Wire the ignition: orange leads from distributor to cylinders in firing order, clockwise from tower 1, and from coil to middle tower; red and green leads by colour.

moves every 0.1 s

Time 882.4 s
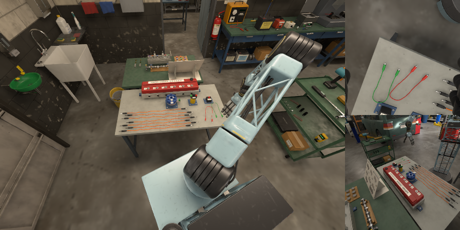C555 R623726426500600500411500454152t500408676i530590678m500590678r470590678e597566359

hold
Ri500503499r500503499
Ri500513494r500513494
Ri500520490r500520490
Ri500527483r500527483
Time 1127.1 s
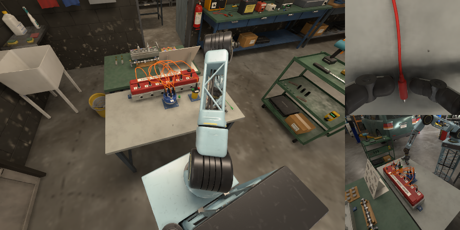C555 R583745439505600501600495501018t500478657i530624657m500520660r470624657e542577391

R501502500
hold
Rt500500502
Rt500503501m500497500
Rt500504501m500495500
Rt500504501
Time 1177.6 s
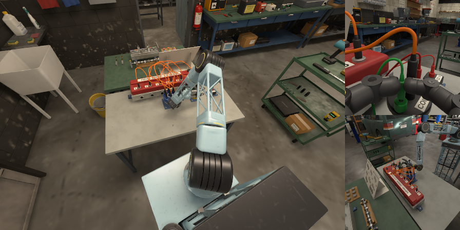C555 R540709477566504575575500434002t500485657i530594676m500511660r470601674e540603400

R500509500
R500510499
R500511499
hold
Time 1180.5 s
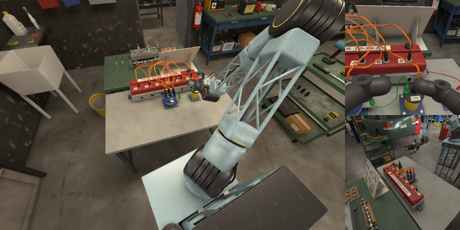C555 R538666448483538591598500519029t500473658i530623659m500525660r470625657e579535343

R514499490492480498500
R514499489493482498500
R512499488494484498500
R511500486496488498500
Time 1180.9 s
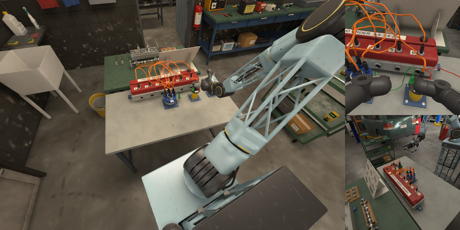C555 R543665443463546580591500542029t500473658i530623659m500525660r470625657e590534331

R510500484498493499500
R505500488e505499490
R502500495e499498497
hold
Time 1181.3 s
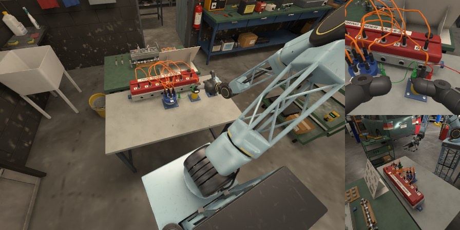C555 R545665438459548577588500547029t500473658i530623659m500525660r470625657e594534326

hold
hold
hold
hold
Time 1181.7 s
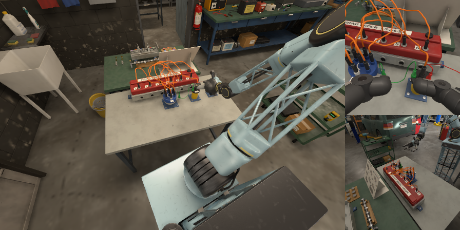C555 R545665439458548577588500547029t500473658i530623659m500525660r470625657e594534326

hold
hold
hold
hold
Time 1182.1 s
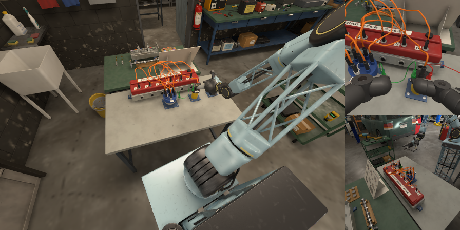C555 R545665439458548577588500547029t500473658i530623659m500525660r470625657e594534326

hold
hold
hold
hold
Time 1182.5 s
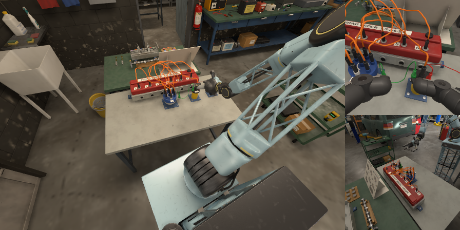C555 R545665439458548577588500547029t500473658i530623659m500525660r470625657e594534326

done
